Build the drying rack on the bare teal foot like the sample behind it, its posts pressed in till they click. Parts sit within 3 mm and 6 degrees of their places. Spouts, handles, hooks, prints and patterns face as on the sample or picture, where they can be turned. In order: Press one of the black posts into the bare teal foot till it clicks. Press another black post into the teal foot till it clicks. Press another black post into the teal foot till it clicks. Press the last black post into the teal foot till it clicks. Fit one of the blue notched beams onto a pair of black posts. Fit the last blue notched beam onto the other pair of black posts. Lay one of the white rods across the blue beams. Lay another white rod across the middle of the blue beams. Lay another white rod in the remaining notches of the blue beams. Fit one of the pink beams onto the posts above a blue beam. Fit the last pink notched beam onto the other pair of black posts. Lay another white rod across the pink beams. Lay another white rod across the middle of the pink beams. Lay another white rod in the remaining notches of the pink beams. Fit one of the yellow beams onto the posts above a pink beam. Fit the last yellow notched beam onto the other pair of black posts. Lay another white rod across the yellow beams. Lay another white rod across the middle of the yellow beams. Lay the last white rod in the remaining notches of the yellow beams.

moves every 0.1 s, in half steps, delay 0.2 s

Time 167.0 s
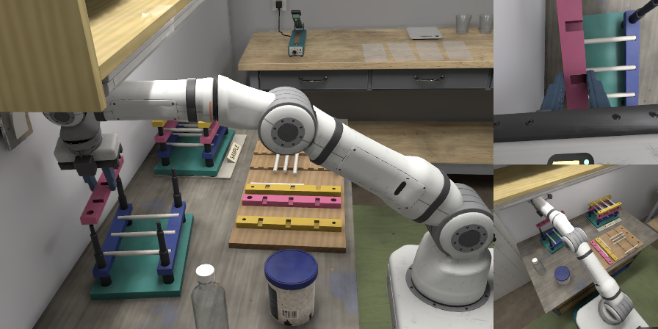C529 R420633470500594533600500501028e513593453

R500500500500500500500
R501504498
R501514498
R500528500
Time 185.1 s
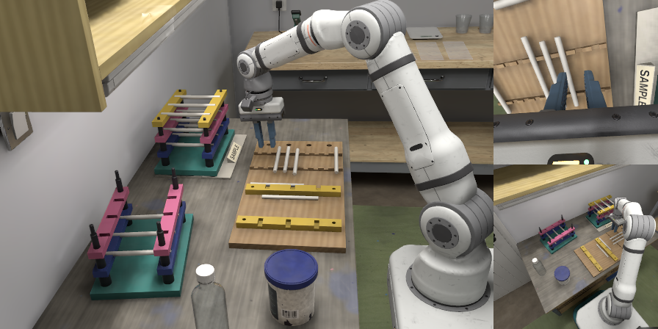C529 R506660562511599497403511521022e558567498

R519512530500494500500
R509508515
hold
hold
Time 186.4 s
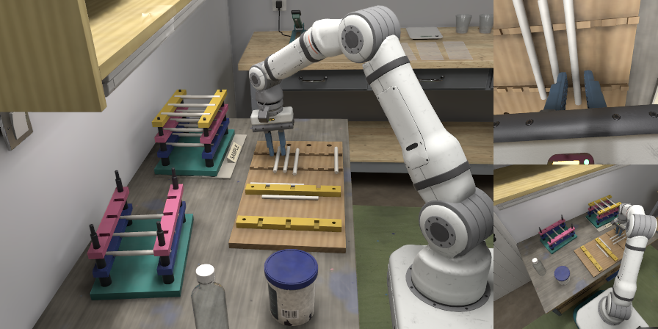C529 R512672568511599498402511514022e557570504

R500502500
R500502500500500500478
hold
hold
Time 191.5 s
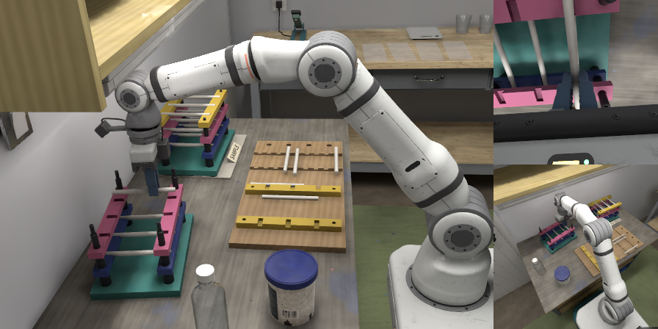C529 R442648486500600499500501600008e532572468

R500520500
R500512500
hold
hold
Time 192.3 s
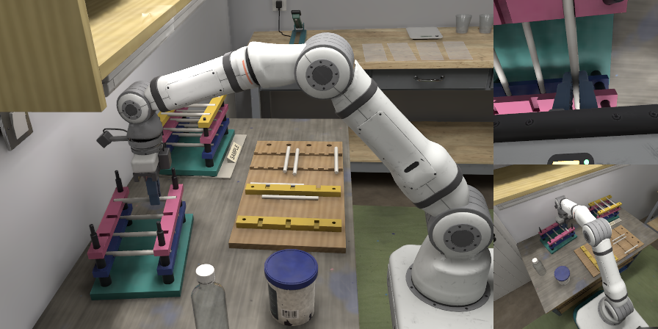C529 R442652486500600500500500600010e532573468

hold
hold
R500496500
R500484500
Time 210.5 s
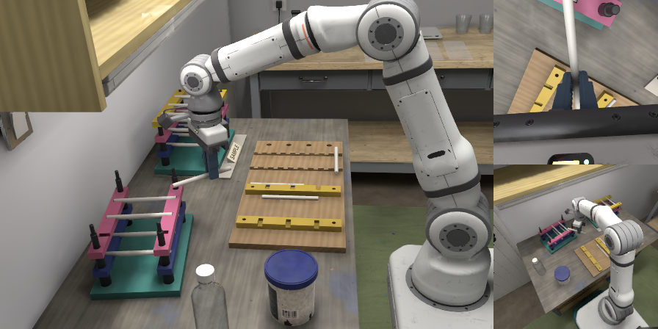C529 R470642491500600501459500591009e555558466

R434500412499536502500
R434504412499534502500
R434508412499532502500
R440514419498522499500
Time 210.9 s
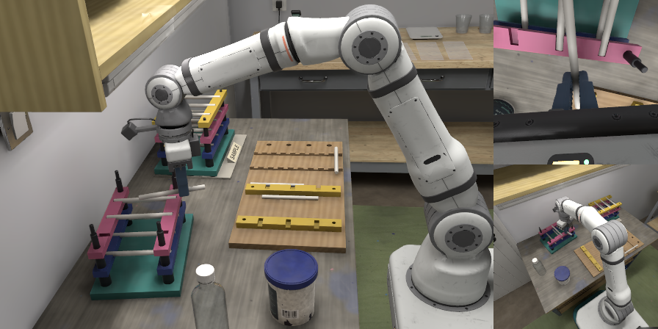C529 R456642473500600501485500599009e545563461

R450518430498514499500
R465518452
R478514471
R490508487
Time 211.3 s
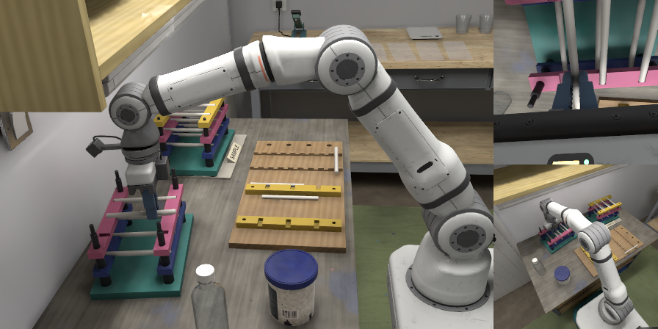C529 R444644457501600500499500600009e535569456

hold
hold
hold
hold
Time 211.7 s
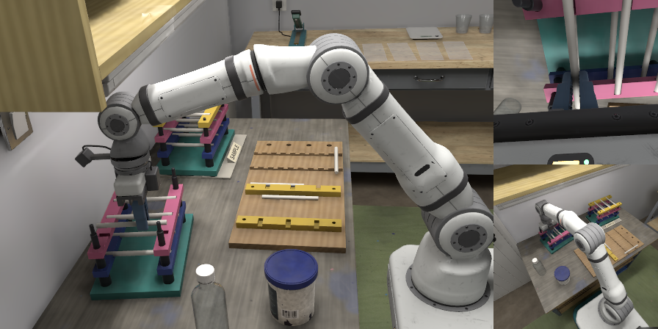C529 R442646454501600500499500600009e534570455

R499510502
R497520501502502501500
R497528501
R500528500
R502524501
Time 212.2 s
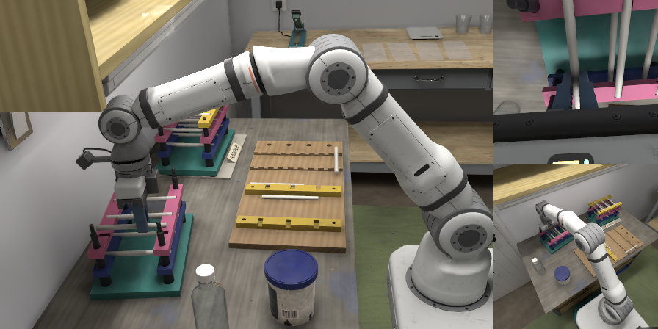C529 R442649454500600500500500600009e534570455

R500520500
R500512500
hold
hold
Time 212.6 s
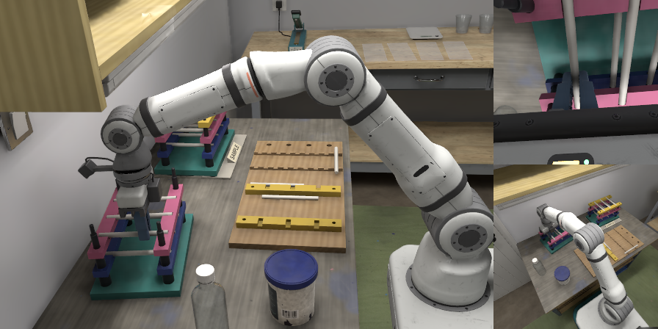C529 R442652455500600501500499600009e533571455

hold
R500504500499500502511
hold
hold
hold
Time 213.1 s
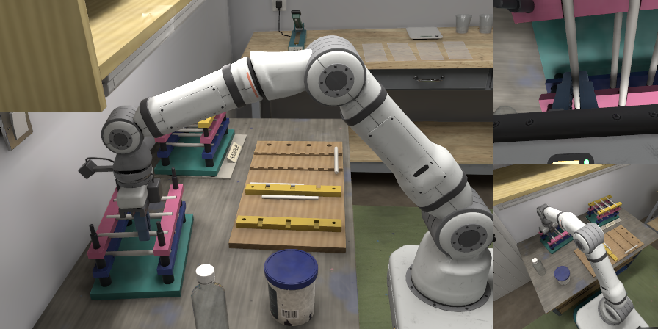C529 R442652455500600500500500600012e533571455

R500498500
R500490500
R502480501500500500523
R507464503501500498500
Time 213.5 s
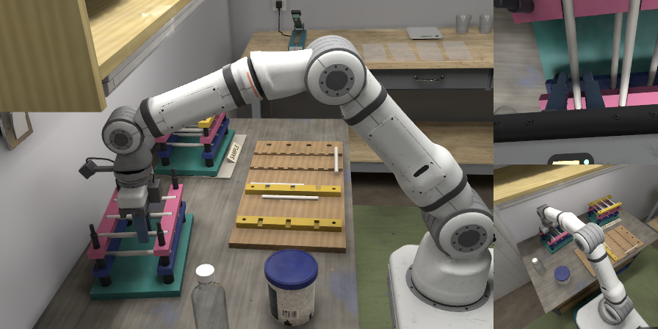C529 R442652455500600500500500600020e533570455

R516452509
R538458519500502496500
R562476532500504491500
R583496541499504487500
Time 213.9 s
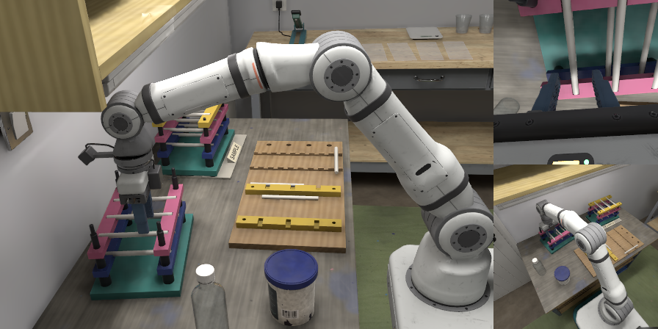C529 R446643456501600500501500600043e537567456

R595510546500506485500
R600522551498506484500
R600528551498506484500
R596532549499506482500
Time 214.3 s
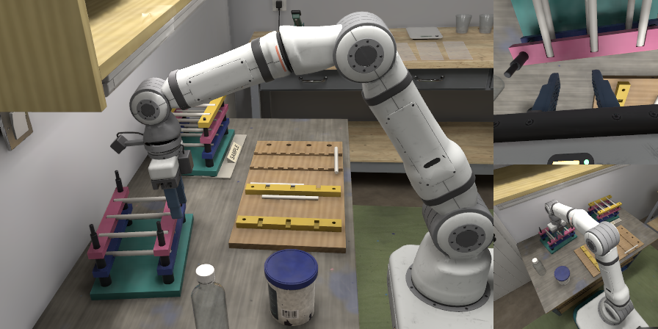C529 R465644466511599499505500600043e548561459

R597534547501506483500
R597536547501506483500
R597538547499506482500
R595540546498506484500
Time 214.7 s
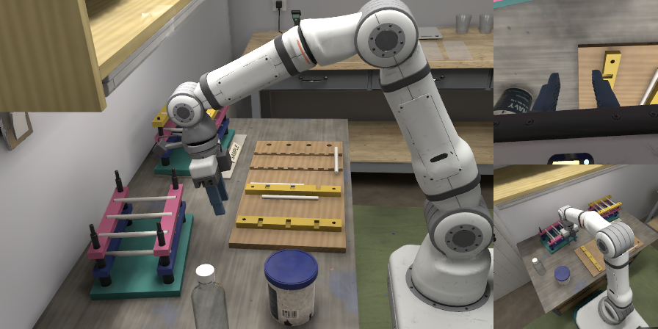C529 R485650476522597498509500600043e557557462

R592542545498506484500
R582538538499506487500
R567534532500504491500
R548526521
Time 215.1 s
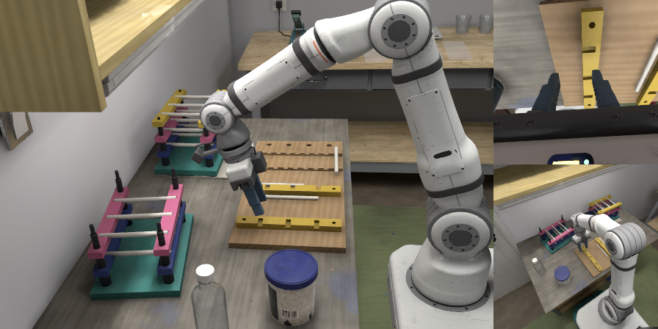C529 R504658485532594495513500599043e562555465

R529516513
R513510506
hold
hold
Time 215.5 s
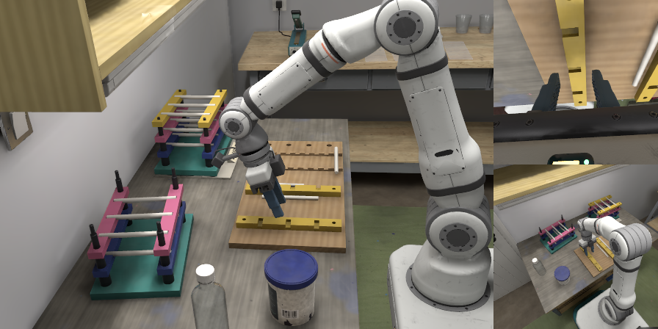C529 R511662488534594495514500599043e565554466

hold
R503512499
R507524499
R513538499
R515544500
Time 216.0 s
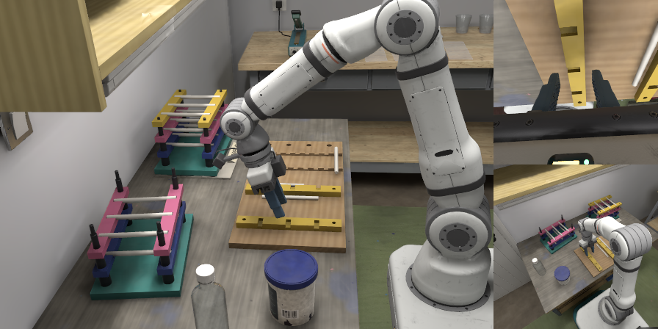C529 R512663488534594495514500599043e564555466

R513540499
R510528498
R505514498
hold
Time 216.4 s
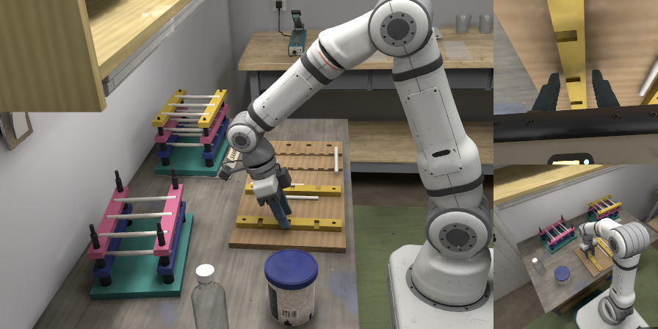C529 R514671488534594495514500599043e562555467

hold
R500502500501500498460
R500502500501500498460
R500504500500500500460
R500502500500500500462
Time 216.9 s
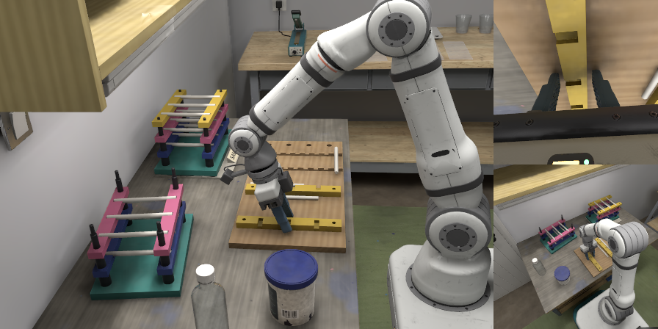C529 R515672487534594496514500599042e562556467

hold
hold
hold
hold
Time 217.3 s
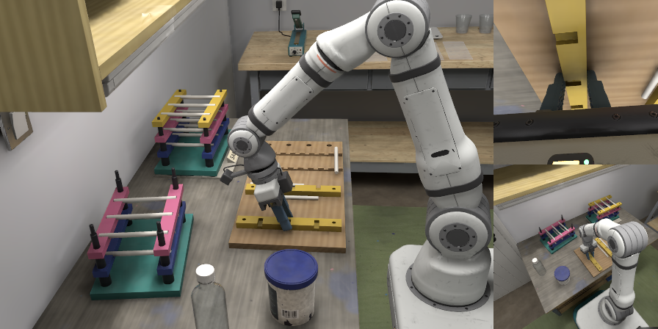C529 R515672487535594496514500599028e562556467

R499492502
R497478503
R491462505
R484452511
R471448531
R457450553
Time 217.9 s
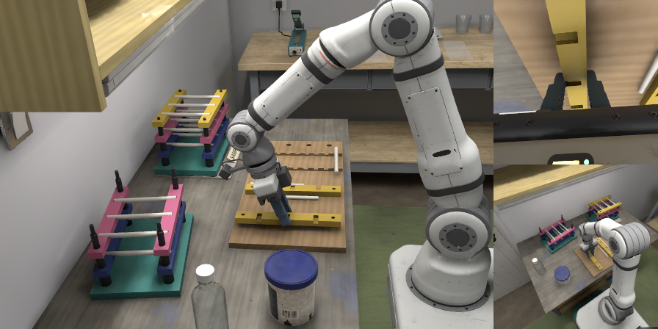C529 R513666488534594496514499599028e564555466

R440452567
R428454569
R420454563500494500500
R416456557500486500500
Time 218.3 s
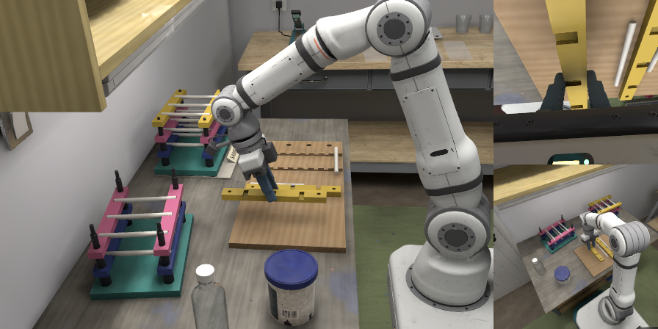C529 R503655499535594495514500599028e558557471

R420460543502474501500
R427468531502466501500
R434470521500462500500
R436474516500460500500
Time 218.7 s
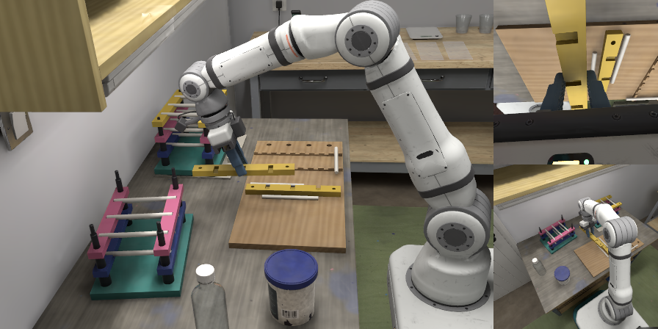C529 R486646510535594500501500600028e547564475

R438476507500460500500
R437476503500460500500
R435476498499460502500
R435478493499460502500
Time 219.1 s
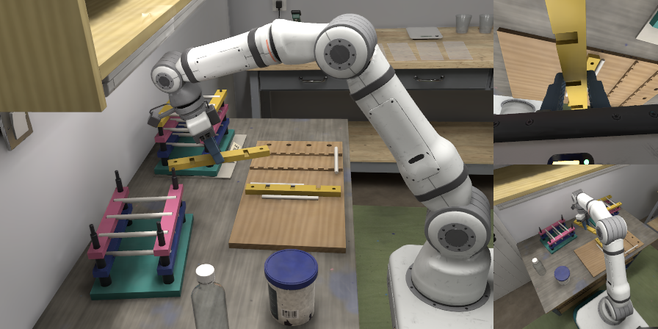C529 R473640513534594509473500596028e539569476

R436480487502462501500
R437482483502462501500
R438482477500460500500
R440482472500460500500
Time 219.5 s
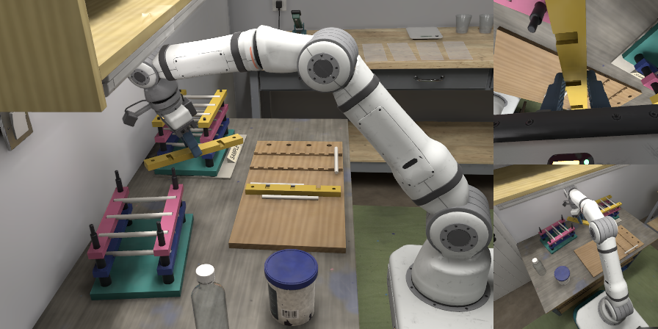C529 R459635511530594519447500585028e531575474

R440488467500460500500
R442490463500462500500
R445490461500462500500
R448492455500460500500
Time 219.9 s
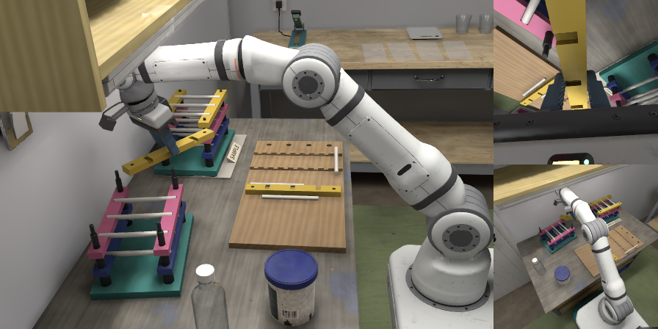C529 R447631505523594526425500566028e524581470

R451494452500460500500
R452498450499462502500
R454502447499462502500
R457502444502460501500
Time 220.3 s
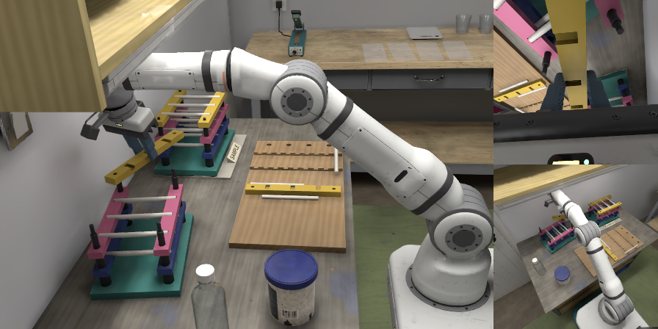C529 R436630496515594531409501542028e518586465

R459504440502460501500
R462508437500462500500
R464510434500468500500
R466510433500476500500
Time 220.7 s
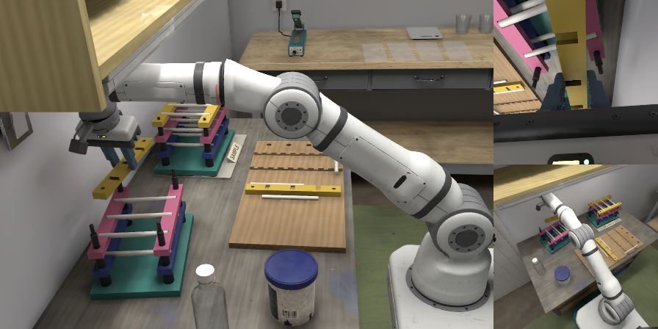C529 R427630484505594535401500515028e515589458

R475510447500486500500
R487508466
R497506483
hold
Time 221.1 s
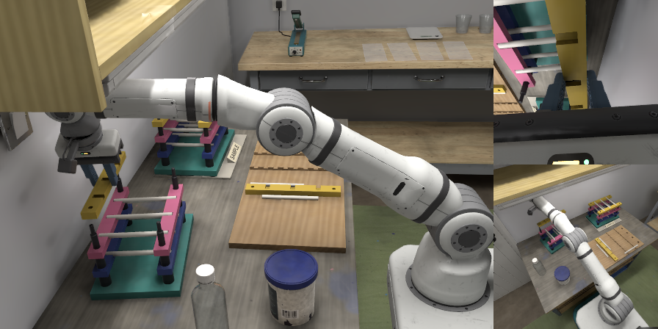C529 R420632472501594535400501500028e512594453

hold
hold
hold
hold
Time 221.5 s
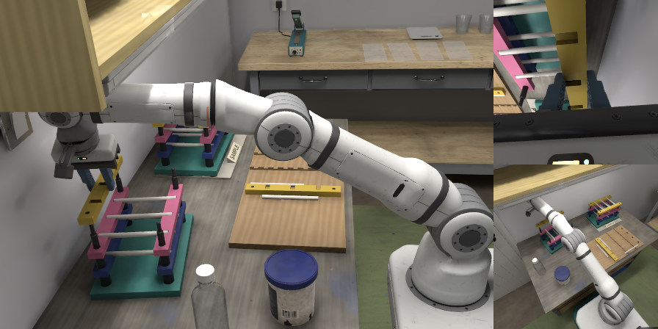C529 R420632470501594535400501500028e512594453

R500508500
R500514500
R502520501
R502522501
R500520500499500502500
R500518500
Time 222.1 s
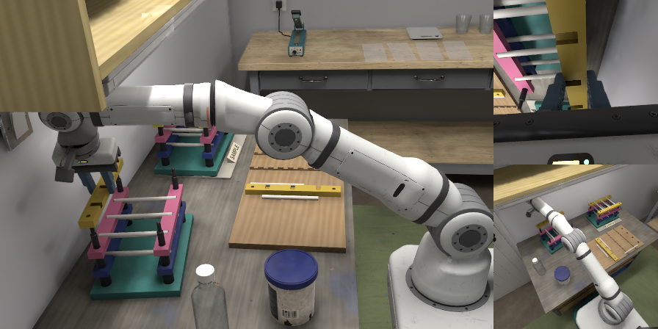C529 R420635470501594535400501500028e513592453

hold
R500506500
hold
hold
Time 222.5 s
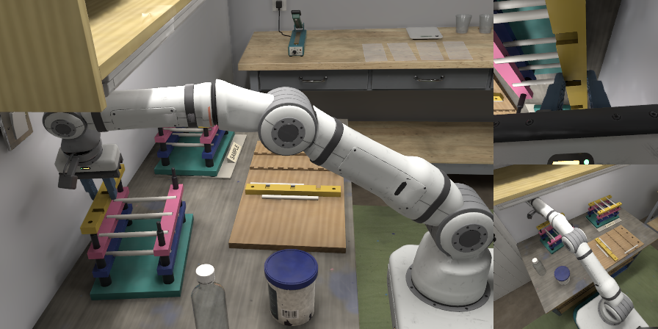C529 R420638470500594535400500500028e513591453

R500508500
R500514500
R500516500
R500514500498500499513
R500510500
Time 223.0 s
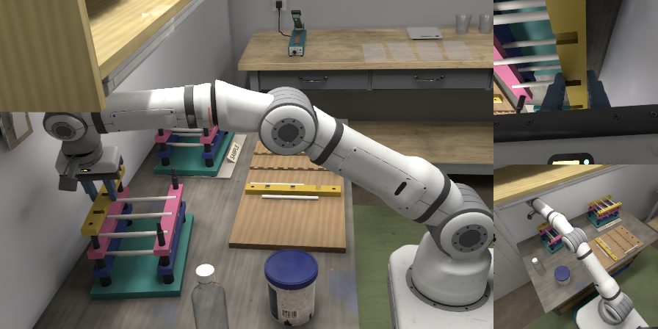C529 R420639470500594535400500500028e514591453

hold
hold
hold
hold
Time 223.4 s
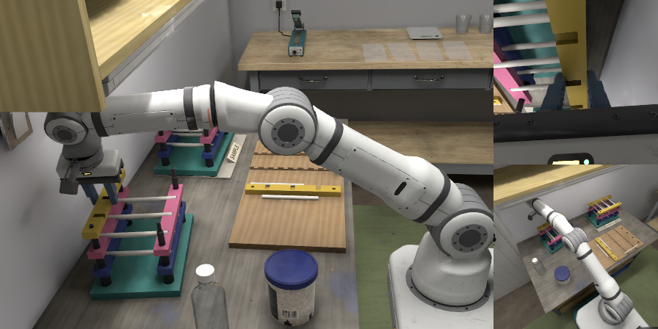C529 R420641470500594534400500500028e513591453

hold
hold
hold
R502492496
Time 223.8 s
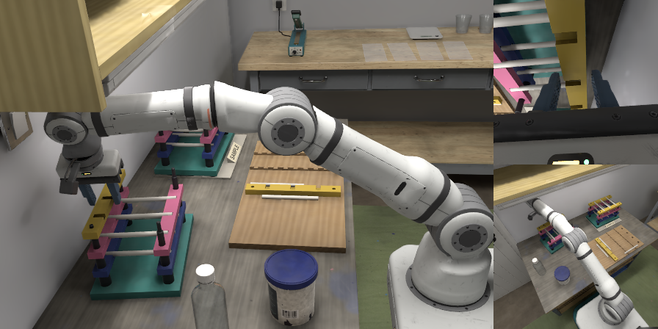C529 R420641470500594534400500500041e513591453

R501480492
R506472492
R514474498500500500497
R534480513
R558488528
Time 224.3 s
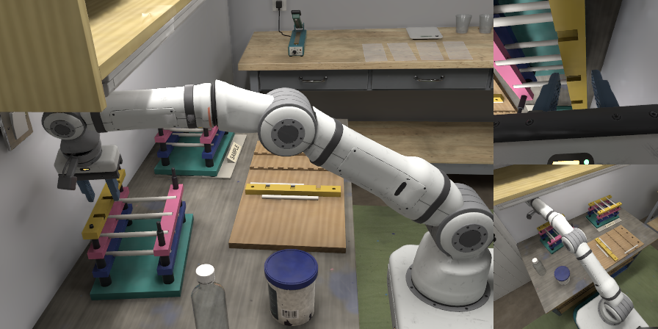C529 R421636469500594534400500500041e514590453

R582494543500506500500
R594496550497514501500
R592498549496526500500
R584502543491534500500
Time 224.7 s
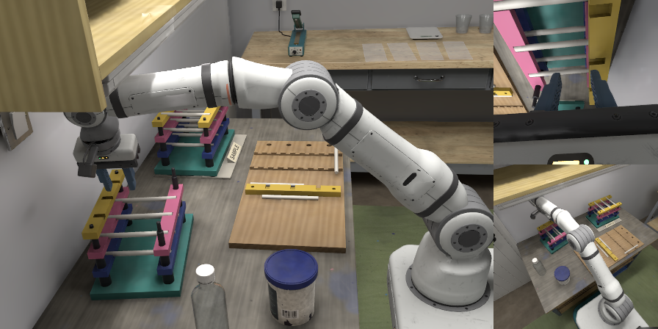C529 R434634475501594534400500503038e529574456

R573504537491540500500
R569504537493540501500
R567506536493540501500
R568506534493540501500
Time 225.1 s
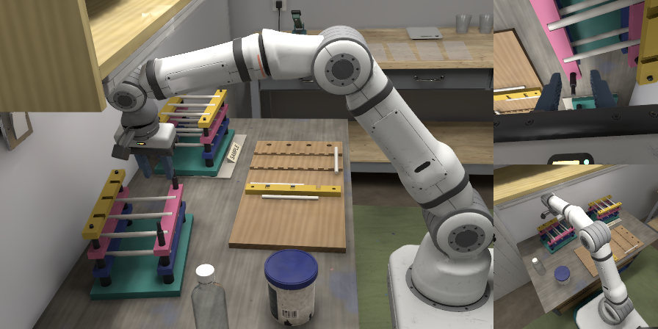C529 R451634484507596528404500527038e540566461

R567506536492540503500
R565508535492538503500
R565510535494538504500
R564510533494540504500
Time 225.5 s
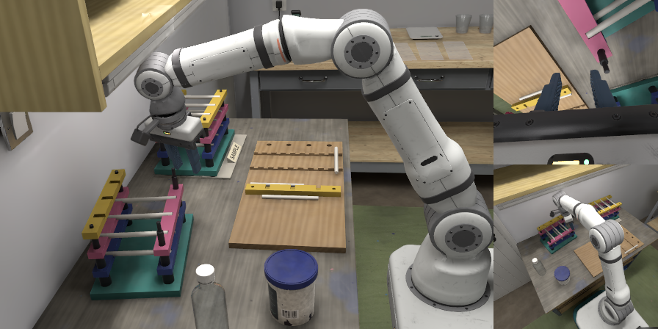C529 R465635492512597520415500553038e550560464

R565510535494540504500
R563514536493540506500
R563516535495538507500
R563516535497538507500
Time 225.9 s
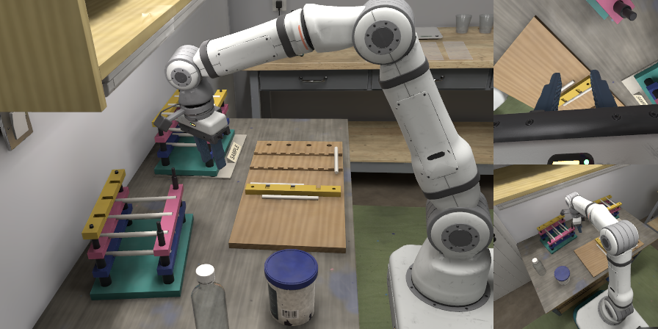C529 R478636499513598511434500575038e559556467

R563518535498540505500
R561520536496540505500
R559524535497538507500
R559526535497538507500
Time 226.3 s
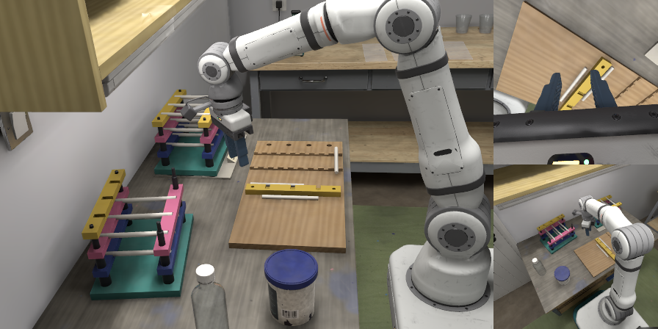C529 R492640506511599505458500591038e568554468

R559528535499540508500
R557532534499540506500
R557538534499538506500
R555546533499538506500
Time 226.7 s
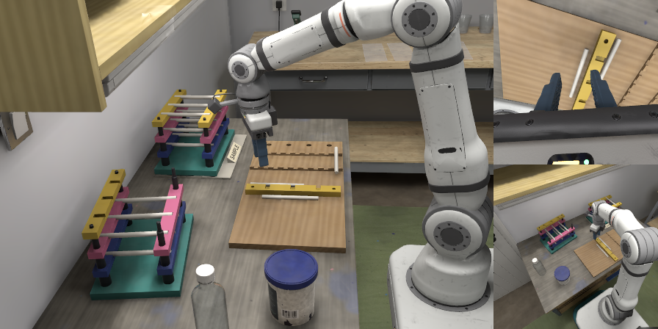C529 R504645514506600501485500599038e576552468

R553554532501532507500
R549556528502522505500
R535548520501512503500
R520534513
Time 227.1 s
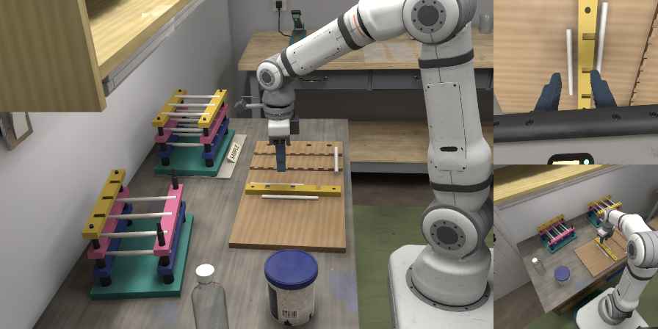C529 R515654520501600500510500600038e579551469

R509518504
R502508501500500500500
hold
hold
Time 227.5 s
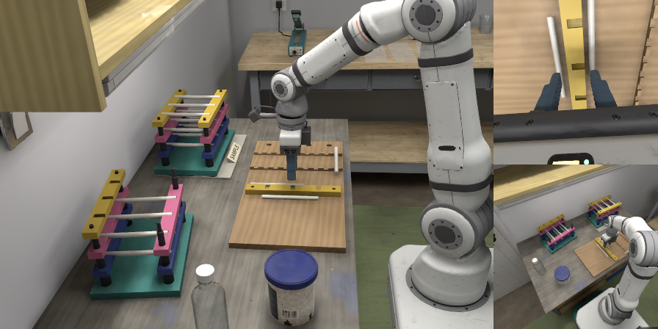C529 R519660522500600500513500599038e579552470

R499512502
R501524503
R502540501
R500548500
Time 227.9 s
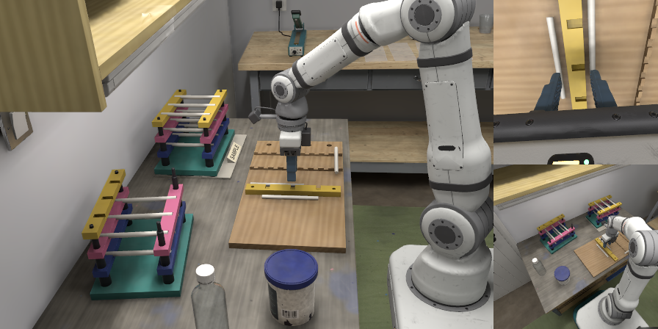C529 R519662523500600500513500599038e578552471

R498544499
R500530500
R503516499
R500506500
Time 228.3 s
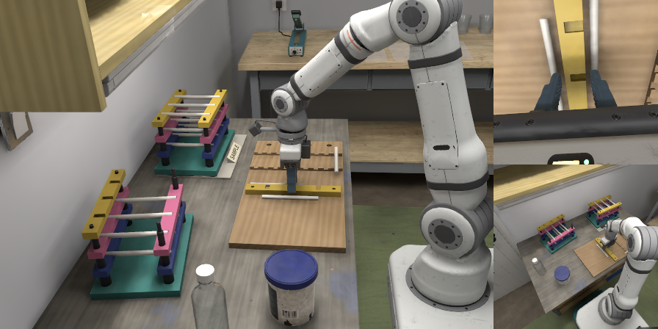C529 R519670523500600500513500599038e574553474

hold
R500502500500502500462
R500502500
R500502500500500500500
